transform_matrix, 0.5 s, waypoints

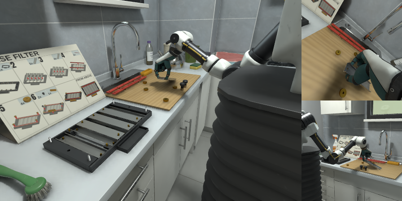R 571 -236 82, 0 3 -100, 98 21 0, 21, tips 15 21 124, 15 70 126, 7 44 67, -10 42 59, -22 40 54. Base. Camera 34 480 359, 60 -68 -43, -76 -65 -2
matrix: -0.211 0.977 -0.003 0.571 0.977 0.211 0.026 -0.236 0.026 0.003 -1.000 0.082; gripper: 0.021; thumb: 0.015 0.021 0.124; index: 0.015 0.070 0.126; middle: 0.007 0.044 0.067; ring: -0.010 0.042 0.059; little: -0.022 0.040 0.054
base: 0.000 0.000 0.000

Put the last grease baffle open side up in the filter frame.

matrix: -0.204 0.978 -0.043 0.563 0.956 0.208 0.204 -0.198 0.209 0.001 -0.978 0.192; gripper: 0.006; thumb: 0.016 0.027 0.123; index: 0.016 0.063 0.124; middle: 0.007 0.045 0.067; ring: -0.011 0.042 0.059; little: -0.021 0.041 0.054
